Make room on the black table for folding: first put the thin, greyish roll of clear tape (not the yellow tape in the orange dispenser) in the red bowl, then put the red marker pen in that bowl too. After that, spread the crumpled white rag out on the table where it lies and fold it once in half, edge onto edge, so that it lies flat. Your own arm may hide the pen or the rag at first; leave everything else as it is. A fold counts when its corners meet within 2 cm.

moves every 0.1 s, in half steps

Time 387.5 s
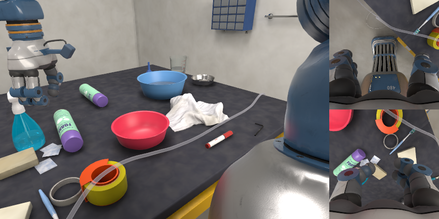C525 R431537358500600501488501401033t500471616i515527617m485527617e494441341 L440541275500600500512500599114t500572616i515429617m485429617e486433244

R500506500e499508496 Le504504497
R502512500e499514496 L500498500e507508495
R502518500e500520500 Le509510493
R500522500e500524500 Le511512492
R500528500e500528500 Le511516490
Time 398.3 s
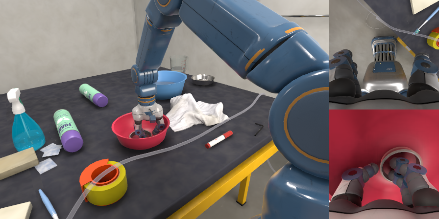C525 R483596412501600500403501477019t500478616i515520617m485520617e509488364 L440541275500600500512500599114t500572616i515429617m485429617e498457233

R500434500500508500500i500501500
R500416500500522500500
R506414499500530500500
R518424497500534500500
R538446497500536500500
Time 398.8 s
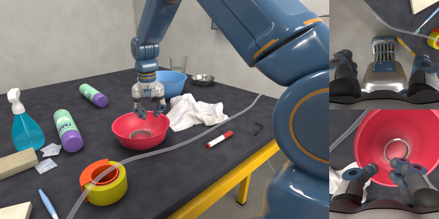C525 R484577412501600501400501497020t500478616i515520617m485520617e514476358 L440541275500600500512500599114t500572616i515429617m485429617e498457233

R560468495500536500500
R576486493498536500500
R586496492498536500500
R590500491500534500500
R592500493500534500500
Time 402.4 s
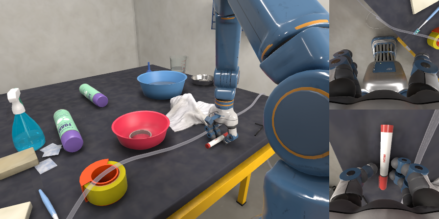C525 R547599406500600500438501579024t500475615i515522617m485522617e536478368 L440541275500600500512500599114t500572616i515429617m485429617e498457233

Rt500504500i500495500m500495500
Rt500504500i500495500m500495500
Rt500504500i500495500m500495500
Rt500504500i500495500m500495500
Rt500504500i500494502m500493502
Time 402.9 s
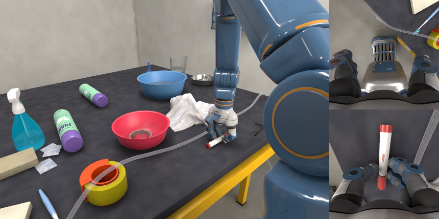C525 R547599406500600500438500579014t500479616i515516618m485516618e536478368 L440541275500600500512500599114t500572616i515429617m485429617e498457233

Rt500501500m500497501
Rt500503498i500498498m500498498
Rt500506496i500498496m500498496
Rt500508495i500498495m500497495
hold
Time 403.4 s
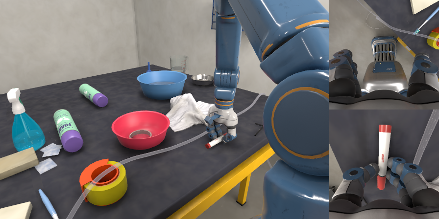C525 R547599406500600500438500579011t500480615i515514617m485514617e536478368 L440541275500600500512500599114t500572616i515429617m485429617e498457233

R500502500t500508497i500494497m499494497
R498494500t500507498
R498480500
R500458500
R500436500500496500500
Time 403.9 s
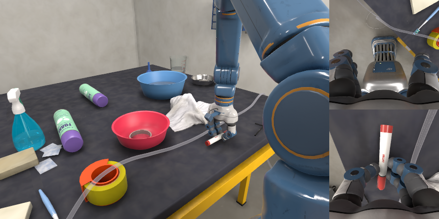C525 R547595406500600500438500579011t500481616i515515618m485514617e536475366 L440541275500600500512500599114t500572616i515429617m485429617e498457233

R498416500500486500500e501448453
R494406501500478500500
R468418503500472498500
R438440503500468498500
R414468506500470498500
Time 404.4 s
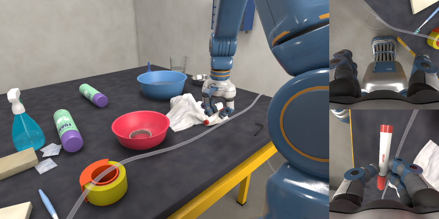C525 R542575406500600500425500566011t500481616i515515618m485514617e537463353 L440541275500600500512500599114t500572616i515429617m485429617e498457233

R402490508500472500500
R398500507498474500500
R396502505498474500500
R396502507500474500500
R398502507500474500500
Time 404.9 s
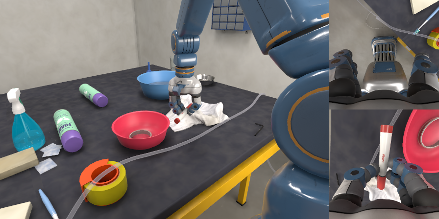C525 R512573408501600500409501542011t500481616i515515618m485514617e527466354 L440541275500600500512500599114t500572616i515429617m485429617e498457233

R398500507500474500500
R398500507500474500500
R398500507500474500500
R404500506500476500500
R422500503500480500500
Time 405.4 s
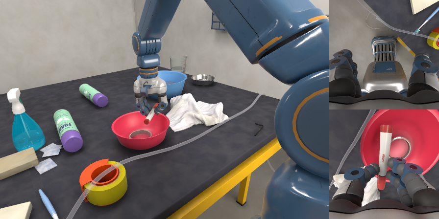C525 R484573410502600500402502519011t500481616i515515618m485514617e514473355 L440541275500600500512500599114t500572616i515429617m485429617e498457233

R444500502500484500500
R470500502
hold
R500500500500500502500
hold
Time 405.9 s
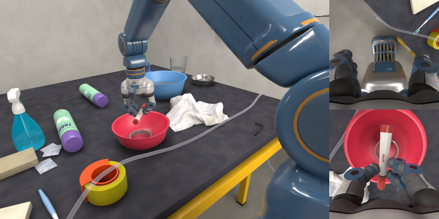C525 R476573411502600500401502512011t500481616i515515618m485514617e510476356 L440541275500600500512500599114t500572616i515429617m485429617e498457233

R502502500
R502516500
R500536500
R498556498
R498568498
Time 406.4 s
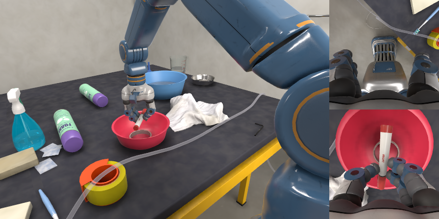C525 R476581410502600500401502512011t500481616i515515618m485514617e508480358 L440541275500600500512500599114t500572616i515429617m485429617e498457233

R500564498t500507496m500494497
R500552500
R500538500
R502526500
R502514500
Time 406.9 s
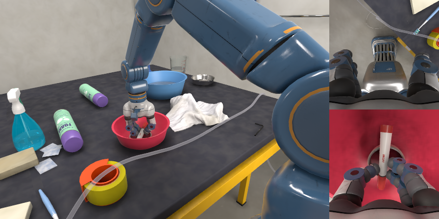C525 R476594410502600500401502512011t500481616i515515618m485514618e505487361 L440541275500600500512500599114t500572616i515429617m485429617e498457233

hold
hold
Rt500505497i501495497m500496498
Rt500502499i500498499m500498499
Rt500499500i500501500m500501500
Rt500499500
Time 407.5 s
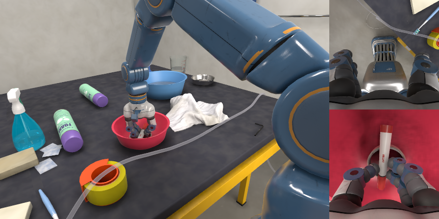C525 R476594410501600500401501512012t500480616i515515618m485515618e505488361 L440541275500600500512500599114t500572616i515429617m485429617e498457233

Rt500498500i500502500m500502500
Rt500498500i500503500m500503500
Rt500494500i500508500m500508500
Rt500493500i500508500m500508500
Rt500496500i500506500
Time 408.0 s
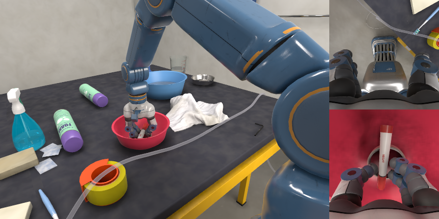C525 R476594410502600500401502512022t500475616i515521618m485520618e505488361 L440541275500600500512500599114t500572616i515429617m485429617e498457233

Rt500499500
R500496500
R500474500
R500448500
R502422500506496499500
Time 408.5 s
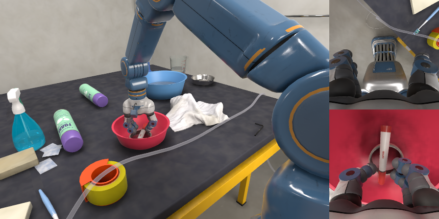C525 R476589410501600500401501512027t500474616i515524618m485524618e506484360 L440541275500600500512500599114t500572616i515429617m485429617e498457233

R503408506512492496500
R513420532518490495500
R527446561520488495500
R536476584518488495500e505508509
R540494593518488495500
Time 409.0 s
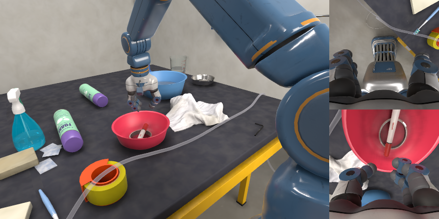C525 R481572422504599515400504503027t500474616i515524618m485524618e510477356 L440541275500600500512500599114t500572616i515429617m485429617e498457233

R542504595517488493500
R542504597517490493500
R542504597516490496500
R542502597518490495500
R542502595517490493500
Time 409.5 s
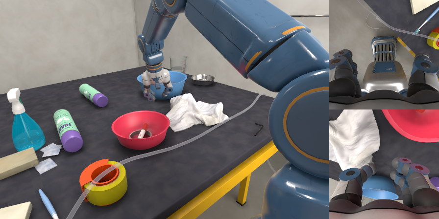C525 R492573448507595531401510493027t500474616i515524618m485524618e512487366 L440541275500600500512500599114t500572616i515429617m485429617e498457233

R540504595517490493500
R540504595517490493500
R540504591515490494500
R533502574513492494500
R524502553510494497500
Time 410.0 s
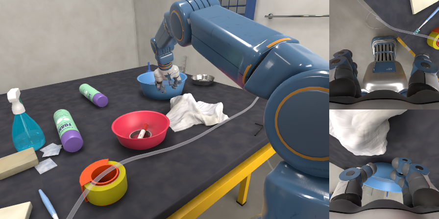C525 R503574473510589544402518486027t500474616i515524618m485524618e517505377 L440541275500600500512500599114t500572616i515429617m485429617e498457233

R512500527506496499500
R503500510
R500498502502500500500
hold
R500502498
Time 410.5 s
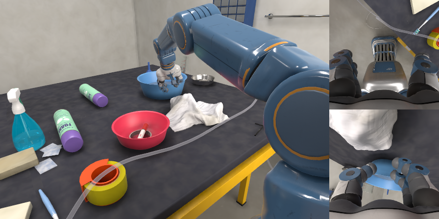C525 R504574476510588547403519485027t500474616i515524618m485524618e519508378 L440541275500600500512500599114t500572616i515429617m485429617e498457233

R500520498500502498500
R502540500499502496500
R504556501497502496500
R506556501
R516548500498500498500
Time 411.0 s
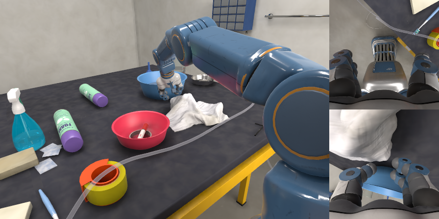C525 R505585476512588546403521486027t500474616i515524618m485524618e518516380 L440541275500600500512500599114t500572616i515429617m485429617e498457233

R525534502496500499500
R529522504496498503500
R531514504497498505500
R529514502497498505500
R525516502495496507500
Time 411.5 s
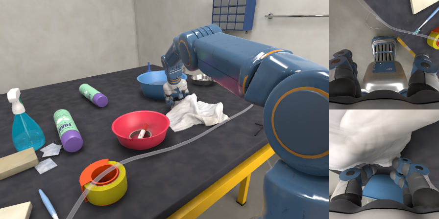C525 R512591477511590543403519485027t500474616i515524618m485524618e523519382 L440541275500600500512500599114t500572616i515429617m485429617e498457233

R519522503496494511500
R517522504498494512500
R514524502498496512500
R512520502497496510500
R508512501497496507500
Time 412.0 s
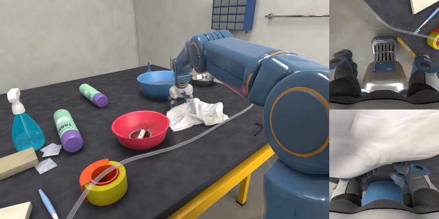C525 R517597478499592540402508480027t500474616i515524618m485524618e530522384 L440541275500600500512500599114t500572616i515429617m485429617e498457233

R504504499
hold
Ri502500500
R498502500
R484502500504502501500
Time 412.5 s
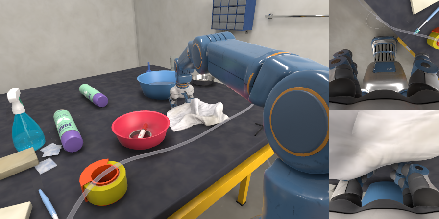C525 R516598478497592540403507479026t500474616i514523617m485524618e530523384 L440541275500600500512500599114t500572616i515429617m485429617e498457233

R466502501507502503500i503501500
R454500501508500501500
R449500499508500501500i502503501
R452500501508500501500i501504502
R452500501508500503500i501505502
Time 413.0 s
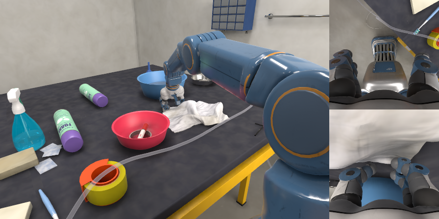C525 R504597478496589546402506480026t500474616i516522616m485524618e524522383 L440541275500600500512500599114t500572616i515429617m485429617e498457233

R452500501508500503500
R454502501508500503500i500505502
R452502501510500503500i500505502
R452502501510500503500
R451502499510500503500i501506502
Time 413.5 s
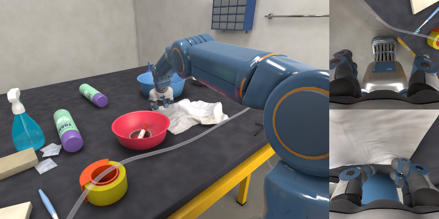C525 R491597478494584554402505480026t500474616i515523617m485524618e517524380 L440541275500600500512500599114t500572616i515429617m485429617e498457233

R451502499510500503500
R457502494506500501500i501506502
R464502491504500499500
R470502488500500500500
R476502485498500498500i502505502
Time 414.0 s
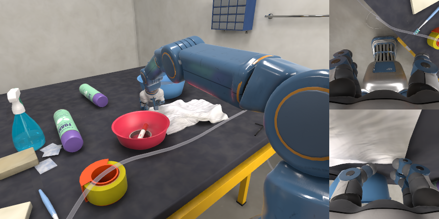C525 R481597476493582557402505480027t500474616i514525617m485524618e511525378 L440541275500600500512500599114t500572616i515429617m485429617e498457233

R477502483496500499500
R479502483496500499500
R482498484496500499500
R484488488i503503502
R493464493i503502501
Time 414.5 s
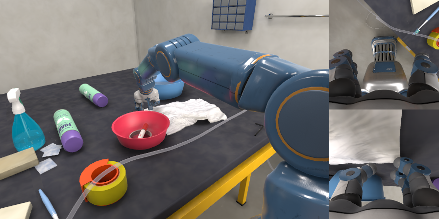C525 R476596472494584555402506480029t500474616i516528619m485524618e508524376 L440541275500600500512500599114t500572616i515429617m485429617e498457233

R504440497498500500500i501499500
R525434494494498499500i499497499
R549444489489496496500i498496498
R577466485487496492500
R596486480482494490500e541446502
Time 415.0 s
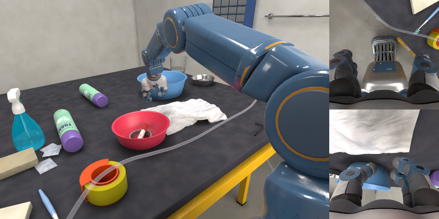C525 R489582469496588547403508477027t500474616i515525618m485524618e513507376 L440541275500600500512500599114t500572616i515429617m485429617e498457233

R604496477479494493500
R604496477479494493500
R604498477478492491500
R604498477479492493500
R604498479479492493500
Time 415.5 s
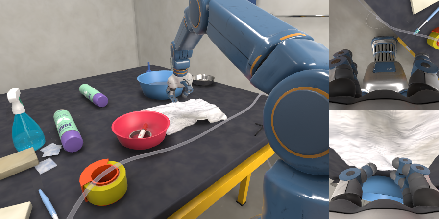C525 R517582463500596529406509468027t500474616i515524617m485524618e527498378 L440541275500600500512500599114t500572616i515429617m485429617e498457233

R604496479479492493500
R604496477479494493500
R604496477479494493500
R602498477479492493500
R598498480481492495500
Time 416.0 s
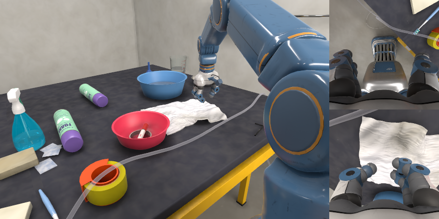C525 R545581457505599510409508460027t500474616i515524617m485524618e541497380 L440541275500600500512500599114t500572616i515429617m485429617e498457233

R580498482485494496500
R559498487488496498500
R531498493
R510500499498500498500
hold
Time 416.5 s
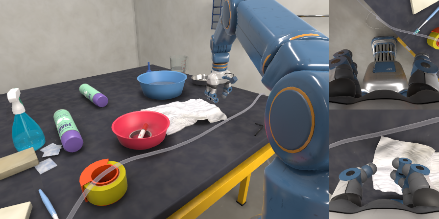C525 R556580455506600503410507457027t500474616i515524617m485524618e547499381 L440541275500600500512500599114t500572616i515429617m485429617e498457233

hold
hold
R500514498507498503500
R501532496511496506500
R503546495513496506500
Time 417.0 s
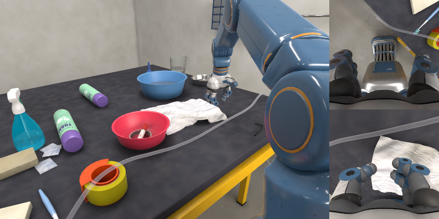C525 R556585454503600508411507456027t500474616i515524617m485524618e548498380 L440541275500600500512500599114t500572616i515429617m485429617e498457233

R504556497513496506500
R502552498509498505500
R502542498504500501500
R498534500
R500532500
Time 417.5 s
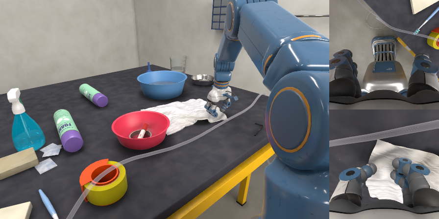C525 R556598454501599514411507455027t500474616i515524617m485524618e549501382 L440541275500600500512500599114t500572616i515429617m485429617e498457233

R500520500
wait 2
Ri500501501
R504504501
R509504507
R516506514
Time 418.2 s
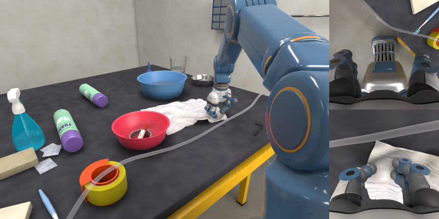C525 R556599454501599514411507455027t500474616i515524617m485524618e550503382 L440541275500600500512500599114t500572616i515429617m485429617e498457233

R519506517i500501501
R521506517
R519506517
R519506517
R519506517i499500501
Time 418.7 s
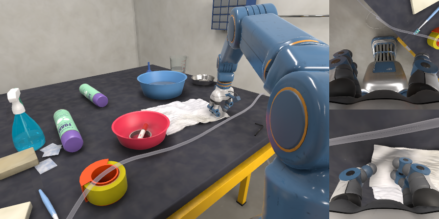C525 R560599459500599513411506455027t500474616i516525617m485524618e552509384 L440541275500600500512500599114t500572616i515429617m485429617e498457233

R521506519
R519506519
R519508517i499499501
R519508519
R519502517
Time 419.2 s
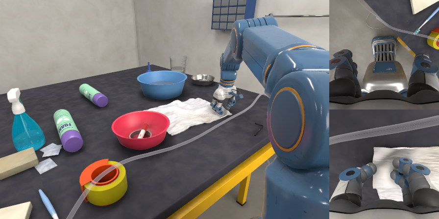C525 R565598463500599513411507455028t500474616i516525618m485524618e555516385 L440541275500600500512500599114t500572616i515429617m485429617e498457233

R512484510i499498501
R505460503i499498500
R498438498i500499499
R497434496
R497440496
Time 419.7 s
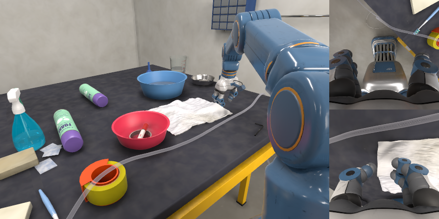C525 R566587464501599514411507455027t500474616i515523618m485524618e555510384 L440541275500600500512500599114t500572616i515429617m485429617e498457233

R497452496
R498470498
R500490500
hold
hold
